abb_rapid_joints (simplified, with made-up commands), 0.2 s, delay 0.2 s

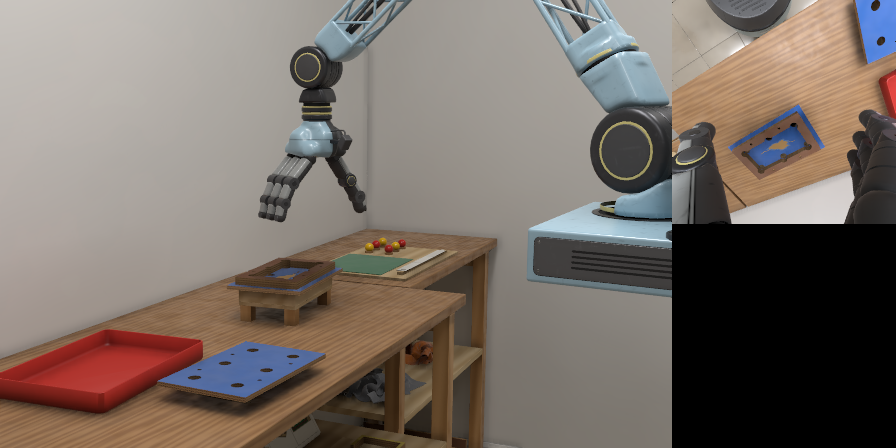R joints 16 29 17 106 -11 47 -58, 694 -31 240, -1 0 -100, 43 90 0, 152, tips 0 -103 170, 30 103 170, 0 103 170, -30 103 170. Torso joints 527. Camera -265 1536 495, 50 -85 -15, -86 -50 0
MoveAbsJ [16.3,29.3,17.2,105.6,-11.1,47.2,-58.2], v10, fine, tool0;
g_MoveTo 152.3;
Set_thumb [0.0,-103.0,169.8];
Set_index [30.3,103.1,170.2];
Set_middle [0.0,103.2,170.2];
Set_ring [-30.3,103.2,170.2];
Set_torso [526.8];

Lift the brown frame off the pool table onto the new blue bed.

MoveAbsJ [12.7,37.5,9.0,96.0,-7.1,46.6,-37.1], v300, fine, tool0;
g_MoveTo 149.8;
Set_thumb [0.0,-85.6,175.8];
Set_index [30.3,85.1,177.6];
Set_middle [0.0,85.1,177.6];
Set_ring [-30.3,85.1,177.6];
